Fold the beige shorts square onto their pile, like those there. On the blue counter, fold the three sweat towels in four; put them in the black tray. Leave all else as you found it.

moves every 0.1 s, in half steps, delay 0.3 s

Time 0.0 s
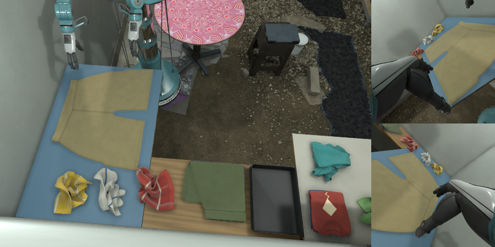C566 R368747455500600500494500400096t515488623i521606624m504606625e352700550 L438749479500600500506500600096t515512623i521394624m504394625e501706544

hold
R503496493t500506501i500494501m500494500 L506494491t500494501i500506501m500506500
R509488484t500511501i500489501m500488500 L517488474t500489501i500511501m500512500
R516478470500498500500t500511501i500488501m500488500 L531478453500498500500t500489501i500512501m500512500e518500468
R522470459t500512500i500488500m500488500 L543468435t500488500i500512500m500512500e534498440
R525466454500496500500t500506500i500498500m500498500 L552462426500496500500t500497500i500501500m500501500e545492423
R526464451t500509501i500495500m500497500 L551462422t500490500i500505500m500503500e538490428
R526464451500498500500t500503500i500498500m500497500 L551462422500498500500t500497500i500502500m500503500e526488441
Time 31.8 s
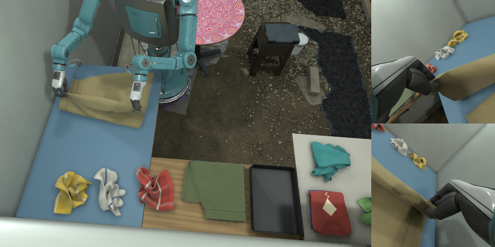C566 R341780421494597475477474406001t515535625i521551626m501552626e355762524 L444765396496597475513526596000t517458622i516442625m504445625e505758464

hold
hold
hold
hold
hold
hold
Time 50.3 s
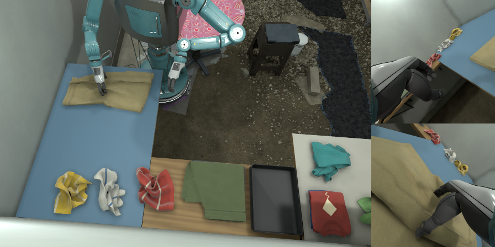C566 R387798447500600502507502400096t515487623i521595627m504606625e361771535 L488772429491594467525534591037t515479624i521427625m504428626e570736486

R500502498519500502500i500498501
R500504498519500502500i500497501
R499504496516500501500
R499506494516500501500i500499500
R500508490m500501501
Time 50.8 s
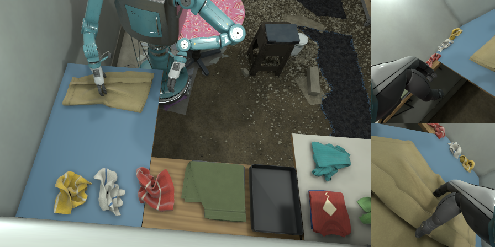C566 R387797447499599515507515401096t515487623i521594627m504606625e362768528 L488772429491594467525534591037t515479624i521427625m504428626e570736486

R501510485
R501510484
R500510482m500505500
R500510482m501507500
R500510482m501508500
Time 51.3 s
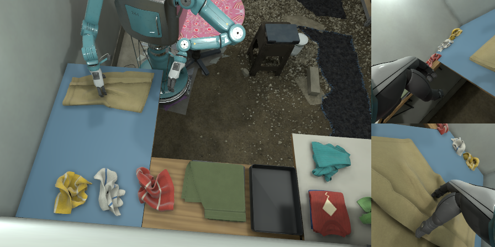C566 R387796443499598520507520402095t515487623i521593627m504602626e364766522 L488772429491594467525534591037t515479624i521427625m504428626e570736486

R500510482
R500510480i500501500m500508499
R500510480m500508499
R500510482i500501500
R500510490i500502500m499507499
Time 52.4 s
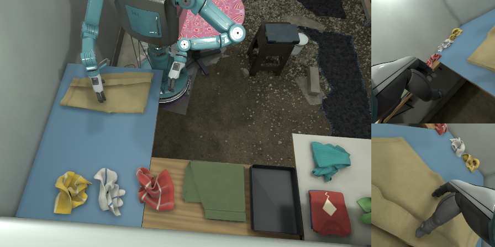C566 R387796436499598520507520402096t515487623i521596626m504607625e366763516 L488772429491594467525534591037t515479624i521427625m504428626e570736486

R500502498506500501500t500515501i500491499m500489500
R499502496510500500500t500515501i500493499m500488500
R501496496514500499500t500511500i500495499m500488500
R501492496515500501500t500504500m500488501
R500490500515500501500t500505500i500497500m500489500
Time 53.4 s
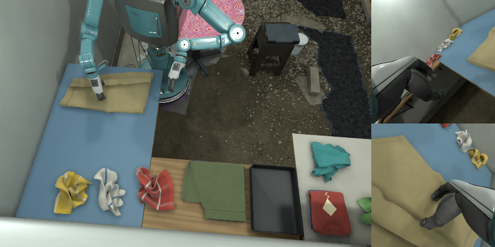C566 R388794436498595532507532406063t515509624i521585626m504589625e366758510 L488772429491594467525534591037t515479624i521427625m504428626e570736486

R500504518t500497500
R501502516
R501502516
R499504515
R498504511
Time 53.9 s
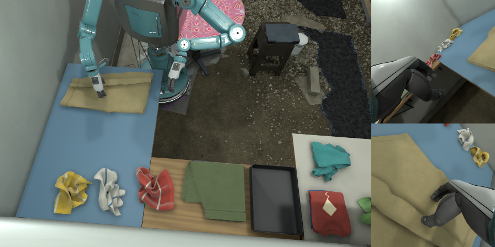C566 R388794441498595532507533406061t515509624i521585626m504585626e363760514 L488772429491594467525534591037t515479624i521427625m504428626e570736486

R500502508
hold
hold
hold
R501500504
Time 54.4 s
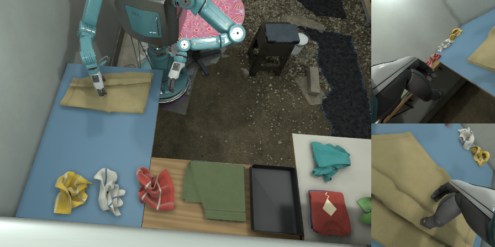C566 R387795444498595532507533406061t515509624i521585626m504585626e362761516 L488772429491594467525534591037t515479624i521427625m504428626e570736486

R500500510
R499500516
R500498520498500498500
R501498522
R501500524
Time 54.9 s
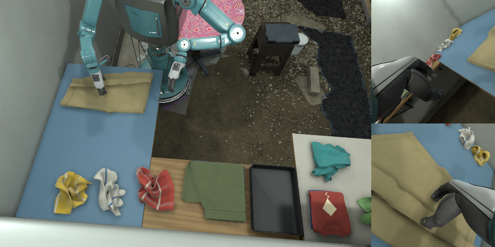C566 R388795446498595533507533406061t515509624i521585626m504585626e362762517 L488772429491594467525534591037t515479624i521427625m504428626e570736486

R499500523
R499500523
R499500523
R501500522
R499500523
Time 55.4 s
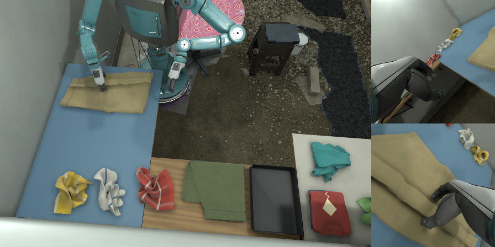C566 R387794452498595531507531405061t515509624i521585626m504585626e360764522 L488772429491594467525534591037t515479624i521427625m504428626e570736486

R499500523
R499500523
R499500523
R499500523
R499502523
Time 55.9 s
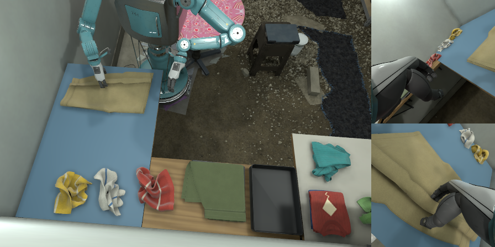C566 R387794458498595531507531405061t515509624i521585626m504585626e358766527 L488772429491594467525534591037t515479624i521427625m504428626e570736486

R499500523
R499500523
R499500523
R501500522
R499500523
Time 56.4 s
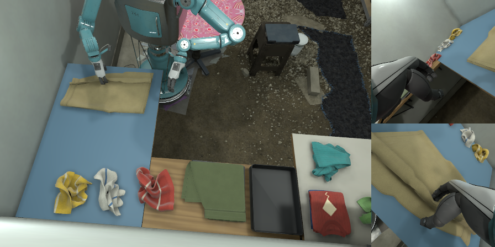C566 R387794464498595532507532405061t515509624i521585626m504585626e356767532 L488772429491594467525534591037t515479624i521427625m504428626e570736486

R499500523
R499500523
R499502525500500500500
R499502523
R499500523
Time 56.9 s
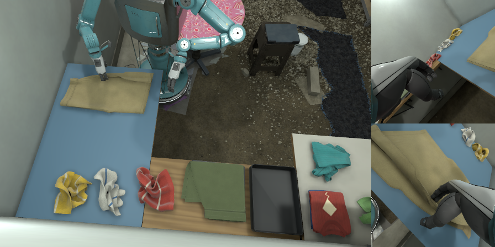C566 R387794470498595531507531405061t515509624i521585626m504585626e355767537 L488772429491594467525534591037t515479624i521427625m504428626e570736486

R499500523
R499500523
R499500523
R499500523
R500500518
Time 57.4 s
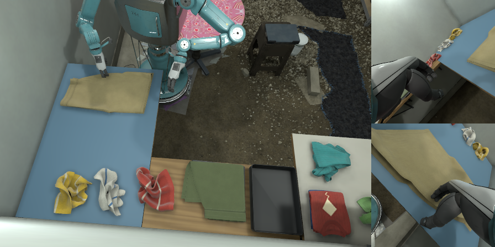C566 R386795476498595531507531405062t515509624i521585626m504585626e353768543 L488772429491594467525534591037t515479624i521427625m504428626e570736486

R499500513
R499500506
Ri501499499
hold
hold
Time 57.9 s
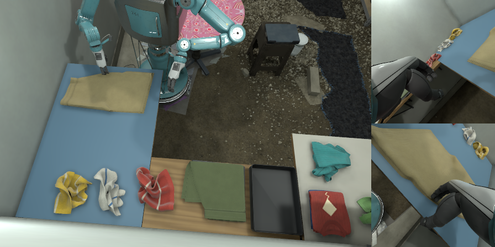C566 R386794480498595531507531405062t515509624i521586626m504585626e352768546 L488772429491594467525534591037t515479624i521427625m504428626e570736486

Ri500498500
R500498502 L500496500
R500484502e498482502 L500482502e498498511
R500468500498500500500e499462504 L500466502e496492519
R500458500e501452506 L500460502e492486522
R500466500i500500501e503458503 L500466500e492486518
R500480500502500500500e502472502 L500480498e495494513
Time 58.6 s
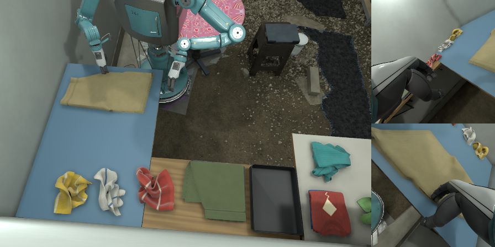C566 R386791480498595531507531405061t515508624i521585625m504585626e352764546 L488768429491594467525534591037t515479624i521427625m504428626e569735488

Ri500501500 Le497500507
R500498500
L500496500
R500494498 L500492500
R500492500e502492500 L500492500e498496502
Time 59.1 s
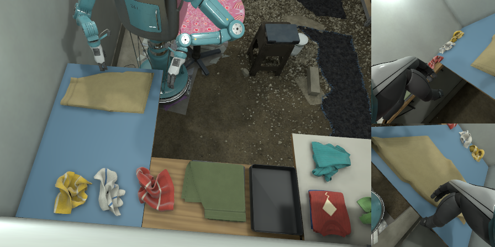C566 R386786480498595531507531405062t515508624i521585625m504585626e352758547 L488764429491594467525534591037t515479624i521427625m504428626e568734491

R500490500e502488502 L500492500e497494505
R500490500e500488502 L500492500e499494504
R500492500e500490502 L500492500e499494504
R500492500e500490502 L500490500e499494504
R500490500e500490502 L500490500e499494504
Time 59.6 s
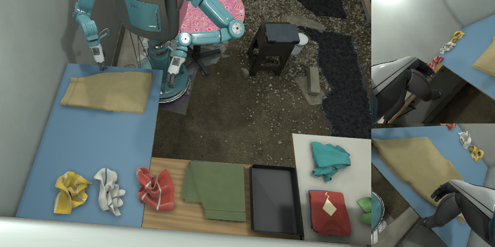C566 R386784480498595531507531405062t515508624i521585625m504585626e352756547 L488762429491594467525534591037t515479624i521427625m504428626e568733491

R500490500e500490500 L500492500e498496502
R500492500e500490500 L500492500e498496502
R500492500e500492502 L500492500e498496502
R500494500e500492502 L500494500e498496502
R500494500e500494500 L500496500e498498502
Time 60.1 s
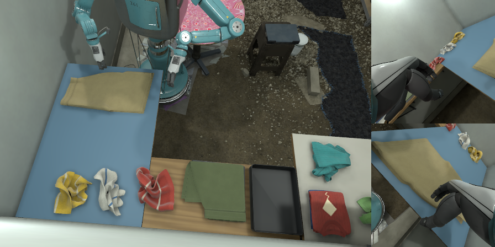C566 R386782480498595531507531405062t515508624i521585625m504585626e352753547 L488759429491594467525534591037t515479624i521427625m504428626e567731492

Re500496500 L500496500
hold
hold
hold
R504498491496504501500 L484508501504500499500t500503500i500496500m500496500
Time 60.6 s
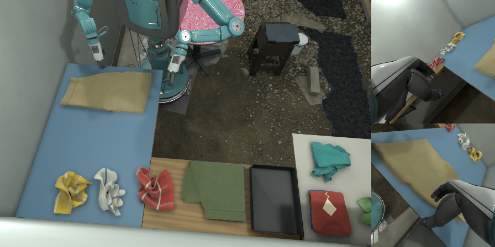C566 R386780480498595531507531405062t515508624i521585625m504585626e352752547 L488758429491594467525534591037t515479624i521427625m504428626e567731493

R508496478492508502500 L466516503508500498500t500509500i500491500m500491500
R510496463488514503500 L444526506514502497500t500512500i500488500m500488500
R513494454484518501500 L430532509517504494500
R516494452482522502500 L420534509517504494500
R518494451482522502500 L420534509517502494500
R518494449482522502500 L421534511520502496500
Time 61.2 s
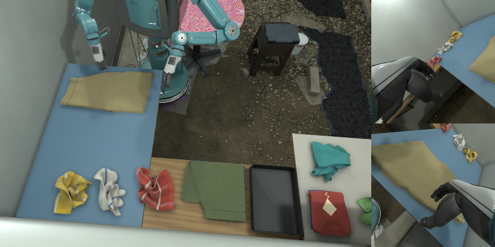C566 R388780474499597525500525403062t515508624i521585625m504585626e356754544 L479762430493596474526527593055t515488624i521418625m504418626e555740488

R516494450482520502500 L421534511520504496500
R516494450482520504500 L420534509517504494500
R516494452482520504500 L422534508517502494500e420514478
R514494462486518501500 L436528508514502497500
R511496473490512500500 L456520505510502498500
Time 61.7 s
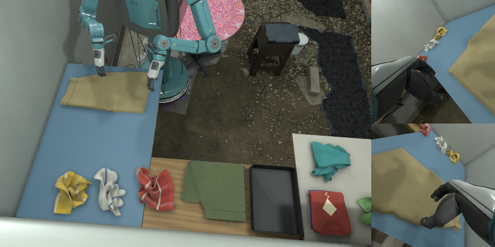C566 R392778460501600509480509402062t515508624i521585625m504585626e364756537 L458772433497600491530510595061t515491624i521415625m504415626e532750481

R505498485494506501500 L477510505
L492504502502500500500
R500500500
hold
hold
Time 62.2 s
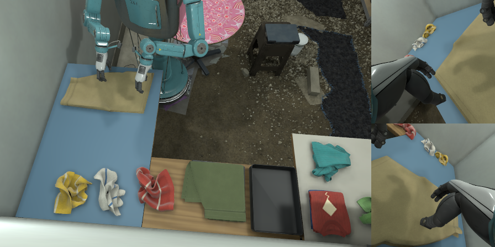C566 R395777452500600500469500405062t515508624i521585625m504585626e368757534 L446777435500600500531500595061t515491624i521415625m504415626e521751478

B501502500
B504509498
B508520496
B512531494
B515539492
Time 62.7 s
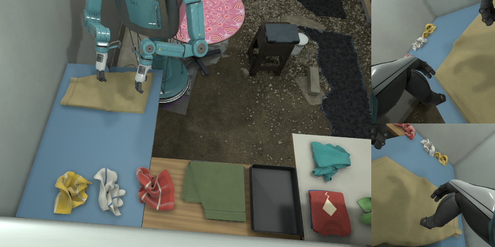C566 R396777452500600500469500405062t515508624i521585625m504585626e369757533 L447777435500600500531500595061t515491624i521415625m504415626e522751477

B518547491
B521553490
B523557489
B524559488
B524560488
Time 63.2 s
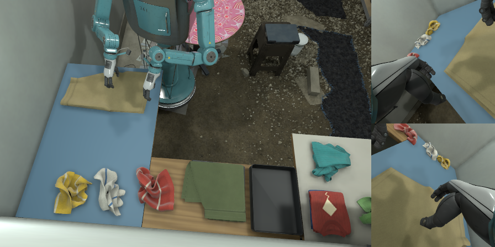C566 R411777438500600500466500406062t515508624i521585625m504585626e387757521 L462777419500600500534500594061t515491624i521415625m504415626e538751460

B523559488
B522556489
B521552490
B518546491
B515538492
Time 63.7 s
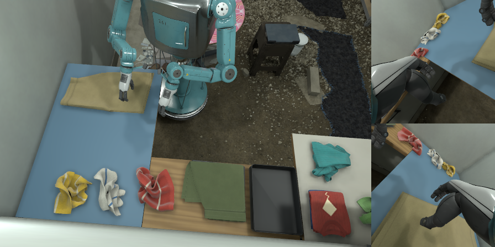C566 R433777417500600500462500408062t515508624i521585625m504585626e412757501 L483777396500600500538500592061t515491624i521415625m504415626e561751433

B511529494
B507519496
B503509498
B502503497
B502502492
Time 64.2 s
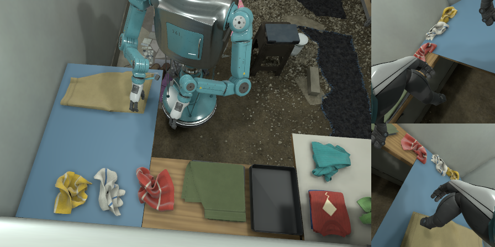C566 R445777404500600500459500409062t515508624i521585625m504585626e427757489 L494777382500600500541500591061t515491624i521415625m504415626e573751417

B504506484
B506510476
B508513468
B509516461
B511519454
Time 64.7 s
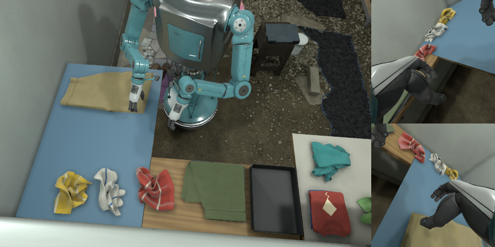C566 R442777405500600500455500411062t515508624i521585625m504585626e428757490 L491777381500600500545500589061t515491624i521415625m504415626e571751412

B513521448
B515523442
B516525436
B518526432
B519528428
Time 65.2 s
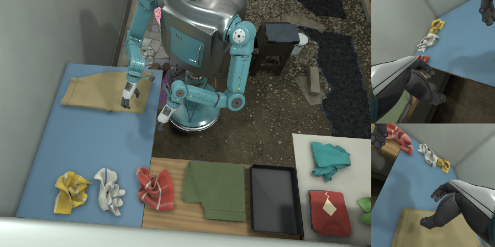C566 R431777411500600500438500422062t515508624i521585625m504585626e434757496 L473777377500600500563500578061t515491624i521415625m504415626e560751393

B519529424
B520530422
B521531420
B521531419
B521531418
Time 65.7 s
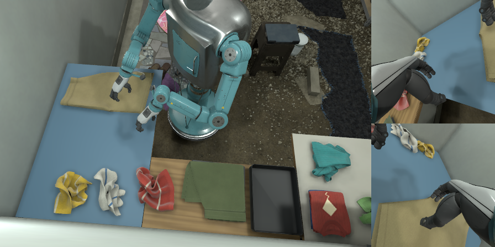C566 R419777422500600500420500440062t515508624i521585625m504585626e445757504 L451777378500600500581500559061t515491624i521415625m504415626e537751369

B521531419
B521531420
B520530422
B519529424
B519528428
